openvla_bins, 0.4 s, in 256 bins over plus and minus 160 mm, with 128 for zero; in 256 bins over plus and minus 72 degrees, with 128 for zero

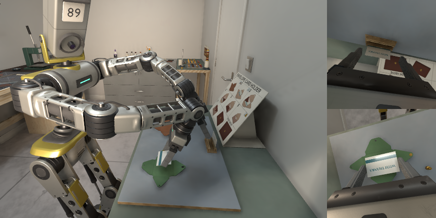R 9 172 711, -43 82 38, 7 -38 92, 85. L 186 88 842, 46 83 31, 7 -38 92, 100. Base. Camera 494, 0 -93 -38

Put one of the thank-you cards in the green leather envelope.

123 136 126 127 128 129 192 128 131 124 128 128 128 232 128 128 128
